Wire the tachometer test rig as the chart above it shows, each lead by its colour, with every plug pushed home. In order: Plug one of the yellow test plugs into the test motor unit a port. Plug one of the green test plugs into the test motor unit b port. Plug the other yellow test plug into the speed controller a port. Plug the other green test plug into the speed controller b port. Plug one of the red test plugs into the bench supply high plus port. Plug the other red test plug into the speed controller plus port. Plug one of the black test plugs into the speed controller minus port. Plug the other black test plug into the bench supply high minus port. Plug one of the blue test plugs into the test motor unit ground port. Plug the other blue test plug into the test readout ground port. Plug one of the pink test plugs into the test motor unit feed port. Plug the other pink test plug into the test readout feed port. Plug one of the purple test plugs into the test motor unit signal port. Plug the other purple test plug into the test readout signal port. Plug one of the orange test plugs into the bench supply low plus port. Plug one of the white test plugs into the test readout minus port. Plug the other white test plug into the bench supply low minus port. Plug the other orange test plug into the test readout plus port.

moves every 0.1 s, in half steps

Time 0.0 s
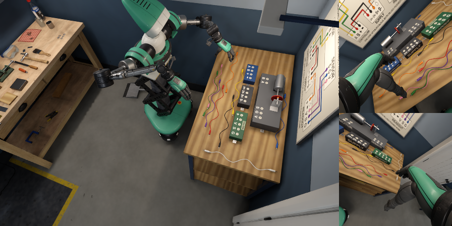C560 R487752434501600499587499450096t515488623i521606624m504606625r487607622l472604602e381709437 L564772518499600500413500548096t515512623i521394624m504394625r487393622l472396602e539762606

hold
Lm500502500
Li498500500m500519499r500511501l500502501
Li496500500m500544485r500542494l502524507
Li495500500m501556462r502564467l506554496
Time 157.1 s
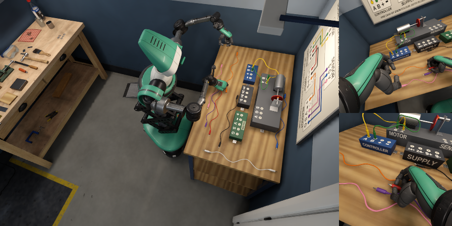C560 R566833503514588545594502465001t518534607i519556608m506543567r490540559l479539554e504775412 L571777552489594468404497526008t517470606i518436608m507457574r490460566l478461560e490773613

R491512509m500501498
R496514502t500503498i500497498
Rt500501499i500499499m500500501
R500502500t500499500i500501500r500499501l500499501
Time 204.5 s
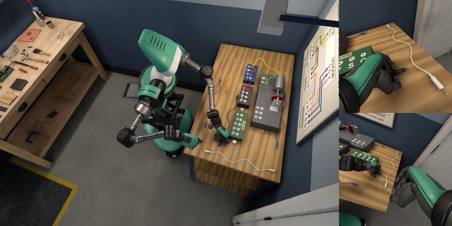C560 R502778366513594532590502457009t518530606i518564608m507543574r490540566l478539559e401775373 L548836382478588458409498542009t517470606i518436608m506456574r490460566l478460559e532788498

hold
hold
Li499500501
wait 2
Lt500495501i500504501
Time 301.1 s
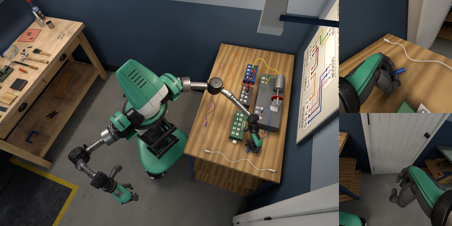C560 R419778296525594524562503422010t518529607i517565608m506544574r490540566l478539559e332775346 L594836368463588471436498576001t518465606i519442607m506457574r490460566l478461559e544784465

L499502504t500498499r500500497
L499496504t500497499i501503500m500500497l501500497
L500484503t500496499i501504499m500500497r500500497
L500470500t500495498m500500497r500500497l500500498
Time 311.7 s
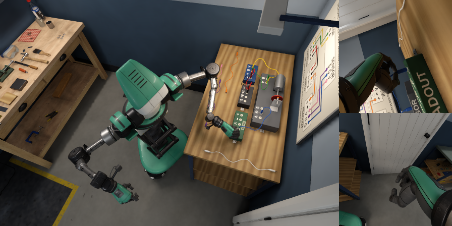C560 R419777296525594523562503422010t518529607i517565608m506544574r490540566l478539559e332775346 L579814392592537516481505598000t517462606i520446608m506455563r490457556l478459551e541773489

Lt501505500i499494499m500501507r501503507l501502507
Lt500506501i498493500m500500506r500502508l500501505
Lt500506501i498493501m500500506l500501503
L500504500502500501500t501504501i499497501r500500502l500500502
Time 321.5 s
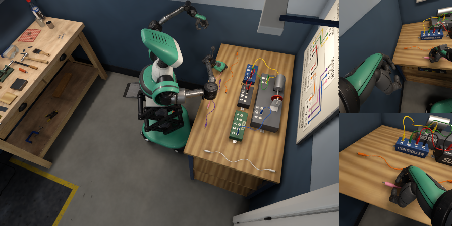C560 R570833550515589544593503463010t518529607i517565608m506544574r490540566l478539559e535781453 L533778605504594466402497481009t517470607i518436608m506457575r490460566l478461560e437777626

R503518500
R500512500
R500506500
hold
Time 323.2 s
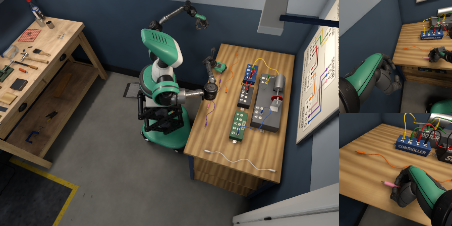C560 R571836550516589544593502463000t518535606i519555607m506544573r490540565l478539558e534783454 L533778605504594466402497481009t517470607i518436608m506457575r490460566l478461560e436777626

R497498500i501492496m500500497r500500497
R498492499m500500497r500500497l501501498
R500484500t500506497i500494497m500500497l501501498
R502474501t500503498i501496498m500500497r500500497l500500498
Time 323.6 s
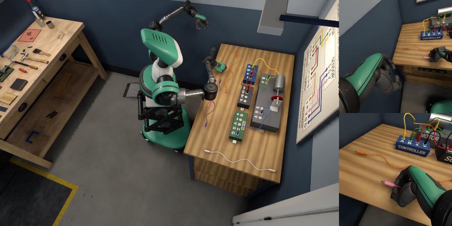C560 R571835550515589544593502463000t518535607i519555608m506544569r490540561l479540555e534782454 L533778605504594466402497481009t517470607i518436608m506457575r490460566l478461560e436777626

R500464500m500500497r500500497l500500498
R500452500m500500497e502474497
R501448498r500501498l500501499e502472497
R501450498e501476498
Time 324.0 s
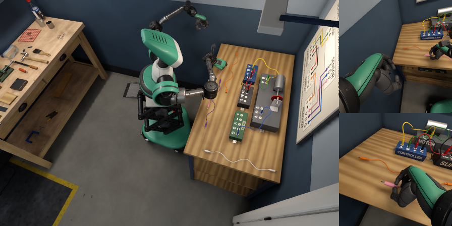C560 R571825550516588544593502462000t518535607i519555608m506544566r490540559l479540553e535778453 L533778605504594466402497481009t517470607i518436608m506457575r490460566l478461560e436777626

R498466499e501484498
R500482500
hold
hold
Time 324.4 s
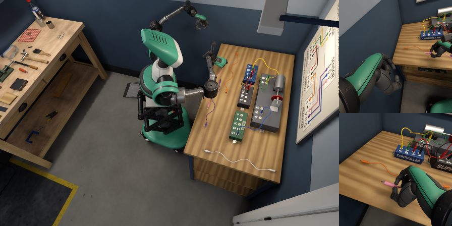C560 R571821550516589544593502462000t518535606i519555608m506544565r490541558l479540553e535775453 L533778605504594466402497481009t517470607i518436608m506457575r490460566l478461560e437777626

hold
hold
R501478491497498500500t501505497i501495497m500501499r500502499l500501499
R504454481493494502500r500501499
R508428469490490503500t501506497m500501498r500501499
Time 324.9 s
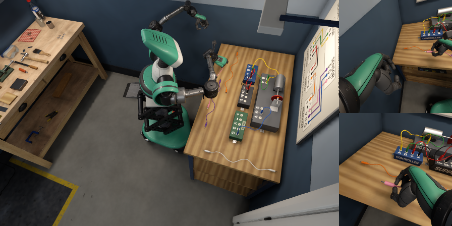C560 R571818549515589543593502463000t518535606i519555608m506544565r490542558l478541552e535773451 L533778605504594466402497481009t517470607i518436608m506457575r490460566l478461560e437777626

R510414463488486503500r499501499l500500499e500452470
R512402459486484505500t500505498e497444470
R512400459484484505500e493444475
R512404457484484505500
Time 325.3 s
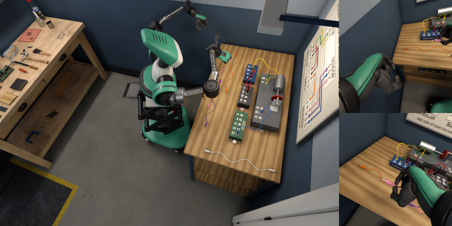C560 R573798540507594534596502473000t518536606i519554607m506545563r490543557l478541551e535763445 L533777605504594466402497481009t517470607i518436608m506457575r490460566l478461560e437777626

R513410455483484503500
R515430449480482503500
R518452441478480503500
R520476435476478502500
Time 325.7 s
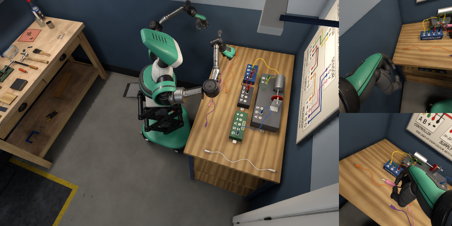C560 R576783528501598521599502486000t518536606i519554607m506545563r489543557l478541551e533756440 L533778605504594466402497481009t517470607i518436608m506457575r490460566l478461560e436777626

R522490429474476501500
R521498427473474500500e492490457
R520500425471474499500e489486455
R519500427472474497500
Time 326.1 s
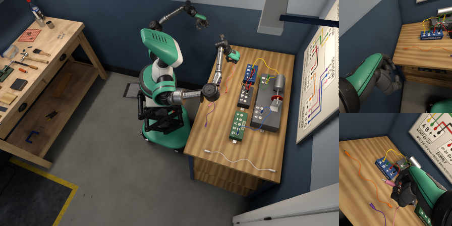C560 R581782513499600501600501503000t517536606i519554607m506545563r489543557l478541551e531754431 L533777605504594466402497481009t517470607i518436608m506457575r490460566l478461560e436777626

R520502428471474496500
R523498428472476494500
R521500427472476494500
R519500427473474493500
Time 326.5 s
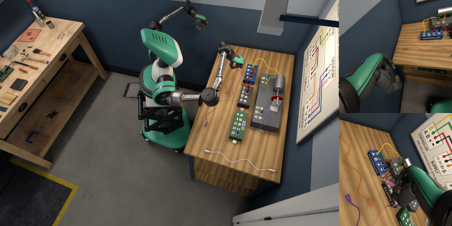C560 R585782496504598481598500521000t517536606i519554607m506545563r489543557l478541551e529754422 L533778605504594466402497481009t517470607i518436608m506457575r490460566l478461560e436777626

R519500427474474491500
R519500427473476490500e479500450
R520500428474476488500e477498451
R521500427474476488500e473504448
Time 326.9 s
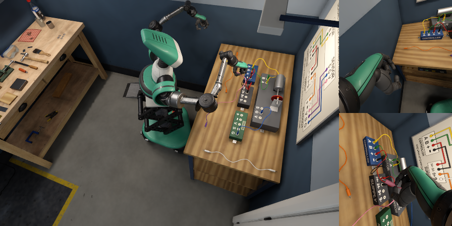C560 R590782480516592464592500539000t517536606i519554607m506545563r489543557l478541551e525754412 L533778605504594466402497481009t517470607i518436608m506457575r490460566l478461560e437777626

R521498427475476487500e473506446
R519500427476476485500
R519500427476474485500
R520502425477474483500
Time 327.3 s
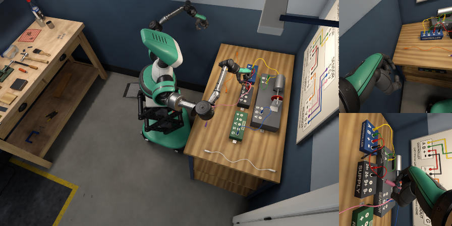C560 R595781464532582452584499555000t517536606i519554607m506545563r489543557l478541551e519757401 L533777605504594466402497481009t517470607i518436608m506457575r490460566l478461560e436777626

R520500425479476482500
R520500425479476482500
R520500425480476480500
R520502425483476480500
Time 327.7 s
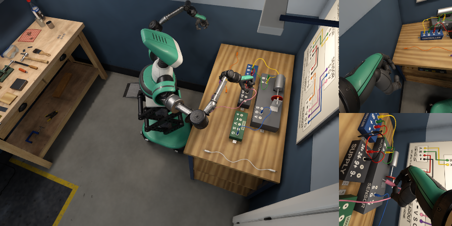C560 R600781449551569448572498569000t518537606i519554607m506545563r489543557l478541551e510762389 L533778605504594466402497481009t517470607i518436608m506457575r490460566l478461560e436777626

R520506425483476480500e442522450
R521520427482476477500e439524455
R521534427483476475500
R520552425485476477500
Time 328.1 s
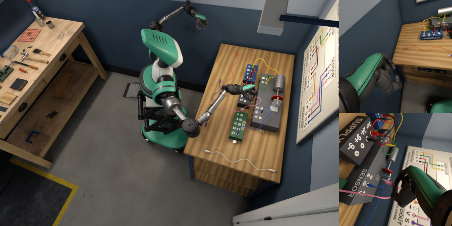C560 R606784433570552451559498581000t518537606i519554607m506545563r489543557l478541551e497767380 L533777605504594466402497481009t517470607i518436608m506457575r490460566l478461560e437777626

R521566427487478478500
R526564434490482480500
R533552448492486484500
R540536462495490489500
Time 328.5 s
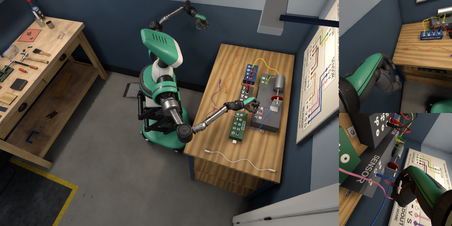C560 R612797420582538458547498588000t518537606i519554607m506545563r489543557l478541551e489773375 L533777605504594466402497481009t517470607i518436608m506457575r490460566l478461560e437777626

R543524475
R540514482
R530510490
R516504495
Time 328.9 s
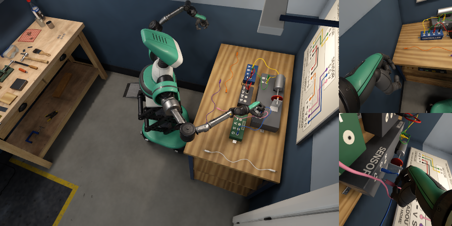C560 R620801416584536459545497589000t518537606i519554607m506545563r489543557l478541551e493774377 L533778605504594466402497481009t517470607i518436608m506457575r490460566l478461560e437777626

hold
R500498500
hold
hold
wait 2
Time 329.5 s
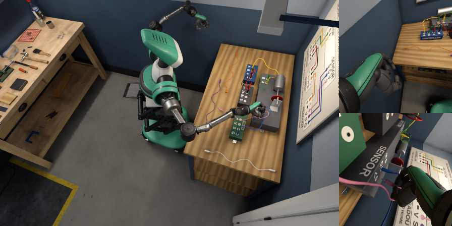C560 R621801416584536459545497589000t518537606i519554607m506545563r489543557l478541551e494774378 L533778605504594466402497481009t517470607i518436608m506457575r490460566l478461560e437777626

hold
hold
R502502497498500496500
R505504496495500489500
R506510495494500488500
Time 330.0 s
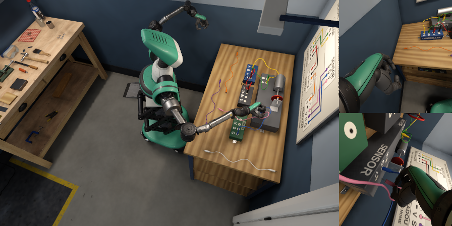C560 R621801415585531459544497590000t518537606i519554607m506545563r489543557l478541551e494775378 L533778605504594466402497481009t517470607i518436608m506457575r490460566l478461560e437777626

R505512496494500488500
R504510498496500492500
R501506498498500496500
R500506500500500497500
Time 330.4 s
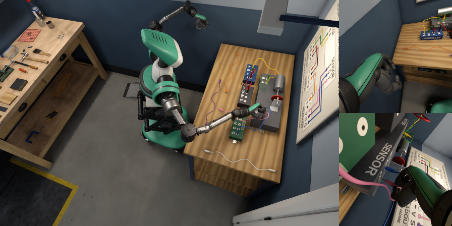C560 R622803415587526458544497590000t518537606i519554607m506545563r489543557l478541551e494777378 L533777605504594466402497481009t517470607i518436608m506457575r490460566l478461560e437777626

R500508500
R499510502
R497510500t501505497i501495497r500500499
Rt501507497i501494497
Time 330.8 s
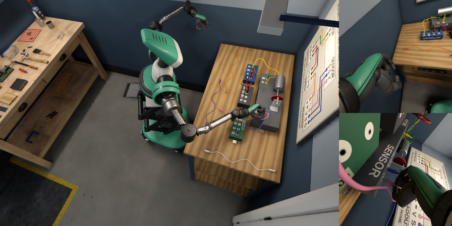C560 R622805415587526458544497590000t518537606i519554607m506545563r490543556l478541551e494778378 L533777605504594466402497481009t517470607i518436608m506457575r490460566l478461560e437777626

Rt501508496i501493496
Rt501509496i501492496
Rt502510495i502491495
Rt502509496i502492496l500501500
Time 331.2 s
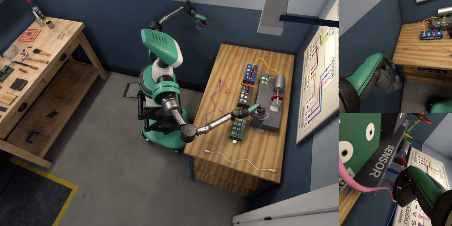C560 R622805415587526458544497590000t517537606i519553607m506545563r490543556l478541551e494778378 L533778605504594466402497481009t517470607i518436608m506457575r490460566l478461560e437777626

Rt502510495i502491495
hold
Rl501500500
Rt501509495
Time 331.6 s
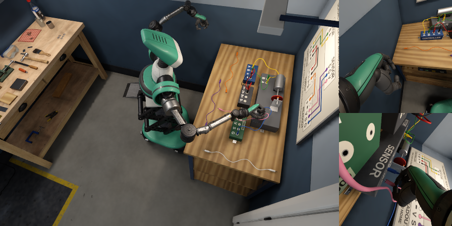C560 R622805415587526458544497590000t517538606i519553608m506545563r490543556l478542551e494778378 L533778605504594466402497481009t517470607i518436608m506457575r490460566l478461560e437777626

R500500500t501505498i501494498m500500499
R496500502t501504498i501495498
R490502503
R489502505t501506497i501494496
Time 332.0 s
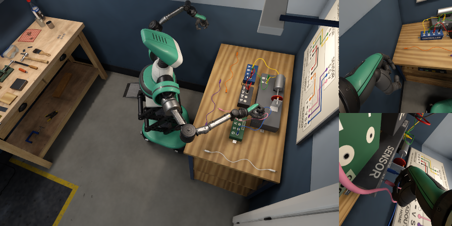C560 R621805415587526458544497590000t517537606i519553608m506545562r490543556l478542551e493778377 L533777605504594466402497481009t517470607i518436608m506457575r490460566l478461560e437777626

R489506505t501507496i501493495
R492510504500500503500t502508496i502492495
R496516502501500506500t502510495i502491494
R500520500502500507500t502511494i502490494
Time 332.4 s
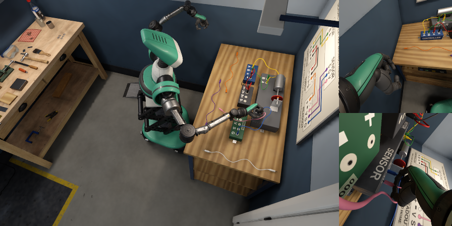C560 R619806416587526458544497590000t518537607i521553609m506545562r490543556l478542551e493778377 L533777605504594466402497481009t517470607i518436608m506457575r490460566l478461560e437777626

R498526499503500510500t501512493i501488492
R498530499505500511500
R501534498503500512500
R501536498503500512500
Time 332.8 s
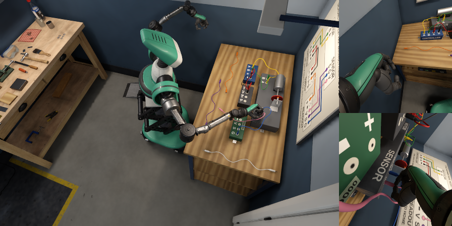C560 R619807416585532459544497590000t517538606i519553608m506545562r490543556l478542551e493777377 L533777605504594466402498481009t517470607i518436608m506457575r490460566l478461560e437777626

R501542498503500512500
R501544498
R501542498
R501528498
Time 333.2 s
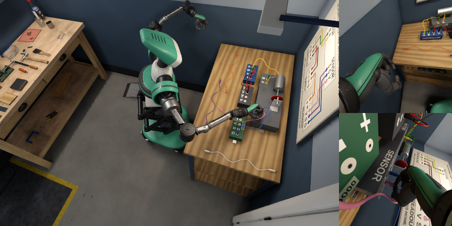C560 R619808416584535459544497590000t517538606i519553608m506545562r490543556l478542551e494777378 L532778605504594466402498481009t517470607i518436608m506457575r490460566l478461560e436777626

R501512498
R501508498501500506500
hold
hold
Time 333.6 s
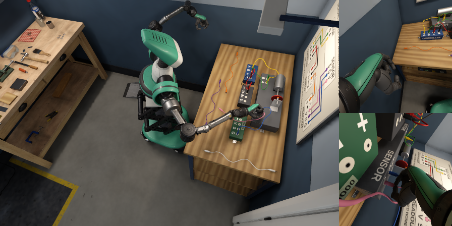C560 R619808416584537459544498590000t517537606i519553608m506545562r490543556l478542551e494776377 L533777605504594466402497481009t517470607i518436608m506457575r490460566l478461560e437777626

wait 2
Rt502511494m500500501
Rt502508495i502493495m500500502r500499502l500499501
Rt501501498i500502498m500499504r500499504l501499503
Rt500496500i499507499m500499510r501497507l501497506
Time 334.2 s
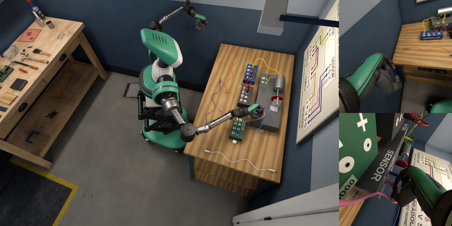C560 R619807416584536459544498590000t518537606i520554608m506545564r490542558l478541552e494776377 L533777605504594466402497481009t517470607i518436608m506457575r490460566l478461560e437777626

Rt500495501i498508500m500500508r500498508l501498507
Rt500494501i498508501m500501505
Ri499507501m500500502
Rt500499500i499506501m500500502l500500501
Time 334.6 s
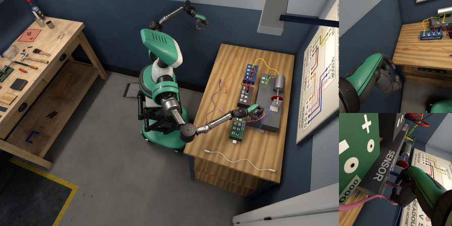C560 R619808416584537459544498590005t517532606i518560607m506544572r490540565l479539559e493776377 L533777605504594466402497481009t517470607i518436608m506457575r490460566l478461560e437777626

R500500503i499505502l500500501
R491496509m500500502
R479488515t500501500
R464476523
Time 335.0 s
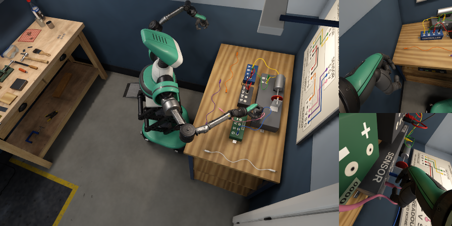C560 R617808417584537460544498590007t517532606i518564608m506544574r490540566l479539560e492776377 L533777605504594466402497481009t517470607i518436608m506457575r490460566l478461560e437777626

R451464526502500501500t501497500i500502500
R448452531502500507500t500497500i500500499
R451444536505502514500
R462440542509502521500
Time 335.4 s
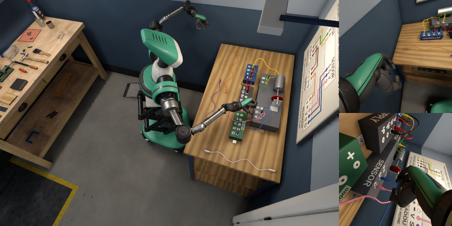C560 R606798424582542460545498589009t517530606i518565608m506544575r490540566l479539560e487774375 L533777605504594466402497481009t517470607i518436608m506457575r490460566l478461560e437777626

R470438545514502528500e516474505
R476434547516502532500e529466511
R477432545515502533500
R478436543515502533500
